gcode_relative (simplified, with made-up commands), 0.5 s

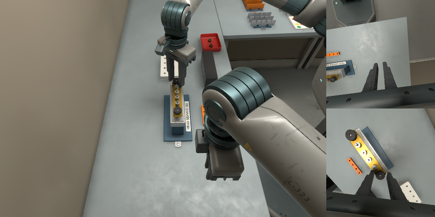R 635 -105 141, 0 0 -100, 73 -68 0, 40. L 564 286 240, 0 0 -100, 0 100 0, 16. Base. Camera 647 477 729, 5 -61 -79, -100 -1 -5

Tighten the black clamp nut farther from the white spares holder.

T1 G91 G1 X-0.3 Y1.2 Z19.2 A0.0 B0.1 C2.2 S40.1
